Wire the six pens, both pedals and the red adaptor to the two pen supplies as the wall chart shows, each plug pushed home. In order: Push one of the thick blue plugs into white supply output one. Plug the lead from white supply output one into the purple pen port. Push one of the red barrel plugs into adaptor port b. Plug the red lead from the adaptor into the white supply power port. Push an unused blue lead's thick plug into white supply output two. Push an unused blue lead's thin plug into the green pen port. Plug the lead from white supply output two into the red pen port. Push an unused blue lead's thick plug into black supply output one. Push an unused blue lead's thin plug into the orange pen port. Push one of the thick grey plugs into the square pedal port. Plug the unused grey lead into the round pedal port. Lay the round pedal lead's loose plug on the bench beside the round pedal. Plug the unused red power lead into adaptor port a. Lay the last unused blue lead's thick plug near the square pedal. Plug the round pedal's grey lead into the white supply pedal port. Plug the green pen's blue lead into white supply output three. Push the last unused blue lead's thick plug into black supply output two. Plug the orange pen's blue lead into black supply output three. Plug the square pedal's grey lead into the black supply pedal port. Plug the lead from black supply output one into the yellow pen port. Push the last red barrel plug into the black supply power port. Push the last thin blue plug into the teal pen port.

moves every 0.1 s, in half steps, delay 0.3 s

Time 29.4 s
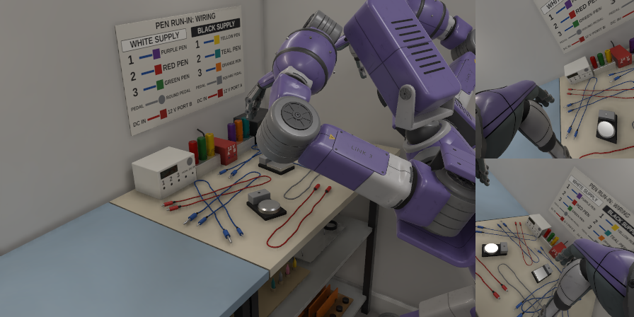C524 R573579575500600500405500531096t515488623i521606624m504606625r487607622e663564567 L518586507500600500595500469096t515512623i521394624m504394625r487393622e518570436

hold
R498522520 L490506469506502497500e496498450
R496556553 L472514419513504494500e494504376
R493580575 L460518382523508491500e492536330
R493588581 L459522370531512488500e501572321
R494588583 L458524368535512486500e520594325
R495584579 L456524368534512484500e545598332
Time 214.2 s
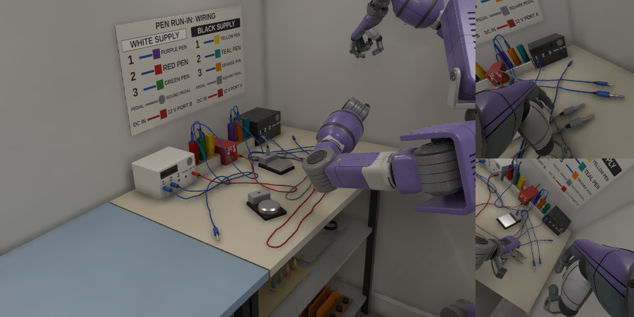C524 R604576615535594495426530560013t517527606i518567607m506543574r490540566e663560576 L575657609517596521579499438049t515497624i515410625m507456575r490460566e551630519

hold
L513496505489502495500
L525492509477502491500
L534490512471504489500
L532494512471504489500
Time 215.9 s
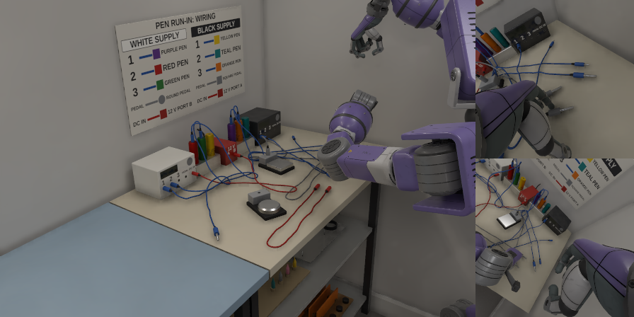C524 R604576615534594495426530560013t517527606i518567607m506543574r490540566e663560576 L590659607526596497576477439049t515497624i515409625m507456575r490460566e562627528

L487474512
L487460512
L491446507e499462510
L495444505e493450509
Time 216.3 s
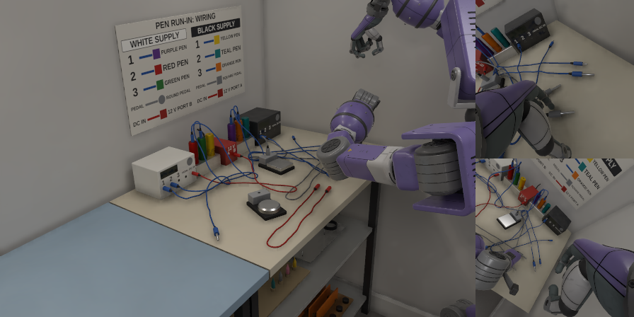C524 R604577615535594495426530560013t517527606i518567607m506543574r490540566e663560576 L589657607527596496576477439049t515497624i515409625m507456575r490460566e562625528

L496462502e493460505
hold
hold
L500500500
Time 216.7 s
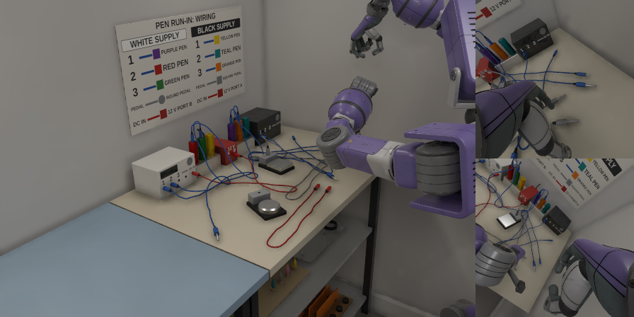C524 R604577615535594495426530560013t517527606i518567607m506543574r490540566e663560576 L588647608526596496576477439049t515497624i515409625m507456575r490460566e561617530

L500500500t500499499i500503496
L496506498504500502500t501494494i500509487
L489514495506500503500t501489486i501512483
L487516493510500503500t501489484i501510487
L487516493512500503500t500491488i501510494
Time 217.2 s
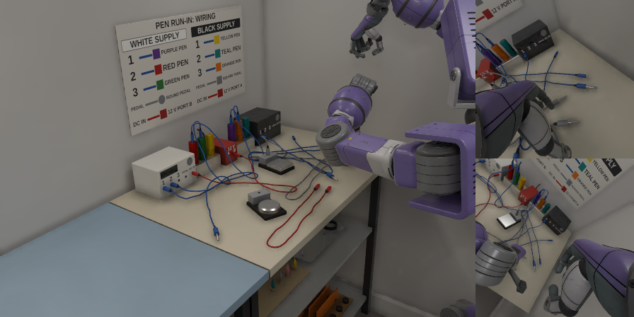C524 R604576615534594495426530560013t517527606i518567607m506543574r490540566e663560576 L588647608526596497576477439047t515496624i515412623m507456575r490460566e561617529

L487518491513498505500t501489495i501510499
L487516493513498505500t501490498i501505500
L489516493513500505500t500497499i500504500
L489516493515500504500i500502500
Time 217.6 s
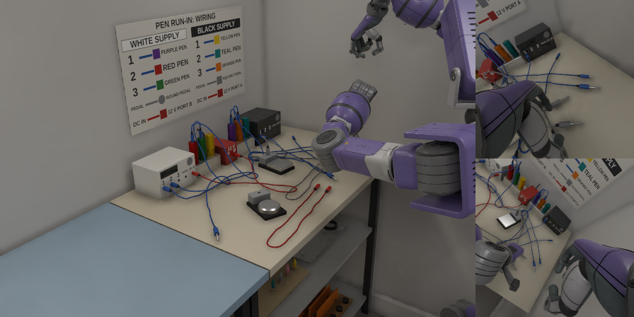C524 R604576615534594495426530560013t517527606i518567607m506543574r490540566e663560576 L585650607524597504576484437026t516482607i517427608m507456575r490460566e556621526

L489516491515498504500t500501500
L487516493513498505500t500497500
L487516493511500505500
L489516493508500503500t500499499i500503499m500500499r500500499
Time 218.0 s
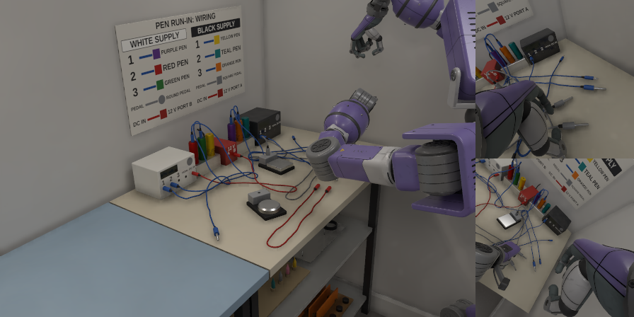C524 R604576615534594495426530560013t517527606i518567607m506543574r490540566e663560576 L583653606520597514577493437017t517477606i517433608m507456575r490460566e552626521

L491510495t500496499i501506498m500500497r500500497
L498504498502500502500t501500500i500501500m499500500r499500500
Lt501499501i500498501r500500501
Lt500500501
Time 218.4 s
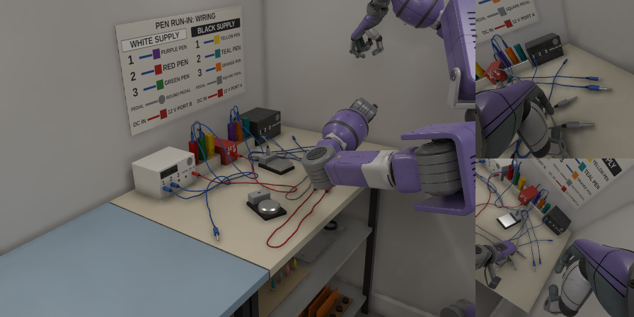C524 R604576615534594495426530560013t517527606i518567607m506543574r490540566e663560576 L580657605518596521578499437014t517474606i517435607m507456574r490460566e549629518

L500502504500502500500
L508514515500514500500
L519526524500528500500
L519532526500532500500
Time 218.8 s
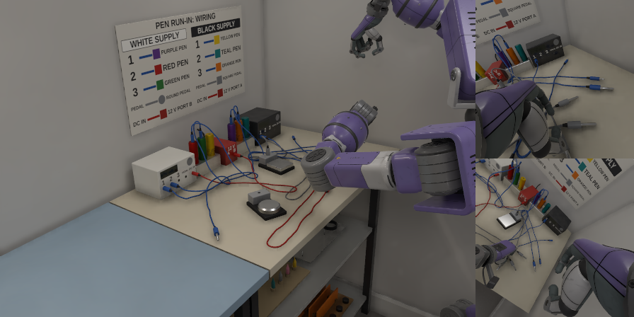C524 R604576615534594495426530560013t517527606i518567607m506543574r490540566e663560576 L580657605517596522577500437012t517473607i518434608m506456574r490460566e549629518

L514530520500528500500
L509528511500516500500e500504498
L507524505500506498500
L502518504
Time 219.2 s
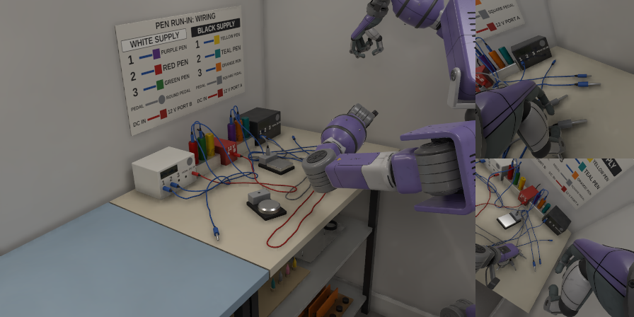C524 R604576615535594495426530560013t517527606i518567607m506543574r490540566e663560576 L583662610521596518565500424012t517472607i518434608m506456574r490460566e551631518

L502514502
L500510500
L500504500
hold
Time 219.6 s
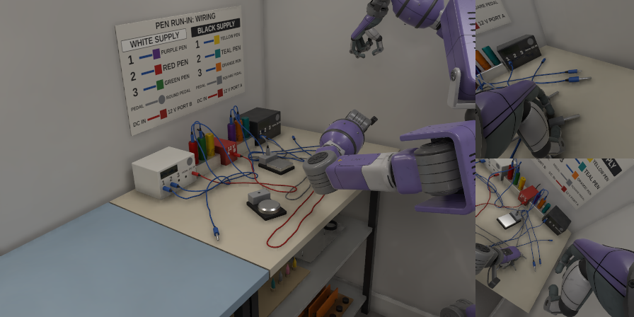C524 R604576615535594495426530560013t517527606i518567607m506543574r490540566e663560576 L585666611522596516561499421012t517472607i518434608m506456574r490460566e551632518

Lt500501500
Lt501497500i500503500
L500502500t500495500i500505500
hold
